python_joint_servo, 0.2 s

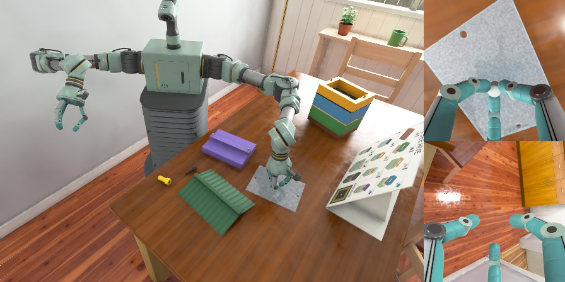R joints 107 70 -85 135 -149 100 -83, 504 -325 202, 76 -7 -64, 28 -87 42, 50, tips 0 -33 146, 28 17 146, -28 17 146. L joints 99 57 -103 74 -123 102 -39, 554 487 20, 6 12 -99, 91 -41 0, 13, tips 0 14 145, 13 -7 144, -13 -8 144. Torso joints 182. Base. Camera 1186 257 807, -74 -4 -68, -8 100 3
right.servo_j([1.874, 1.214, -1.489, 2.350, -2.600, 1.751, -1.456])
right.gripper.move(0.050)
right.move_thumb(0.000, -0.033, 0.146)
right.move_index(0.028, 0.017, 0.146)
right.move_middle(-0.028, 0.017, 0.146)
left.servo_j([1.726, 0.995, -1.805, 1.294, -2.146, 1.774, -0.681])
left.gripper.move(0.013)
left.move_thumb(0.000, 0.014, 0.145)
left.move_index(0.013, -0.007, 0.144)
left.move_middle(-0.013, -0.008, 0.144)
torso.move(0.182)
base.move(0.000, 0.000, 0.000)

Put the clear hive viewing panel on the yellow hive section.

right.move_thumb(0.000, -0.033, 0.147)
right.move_index(0.029, 0.017, 0.147)
right.move_middle(-0.029, 0.017, 0.147)
left.servo_j([1.739, 0.994, -1.808, 1.296, -2.149, 1.787, -0.686])
left.gripper.move(0.000)
left.move_thumb(0.000, 0.000, 0.137)
left.move_index(-0.008, 0.004, 0.131)
left.move_middle(0.007, 0.003, 0.131)
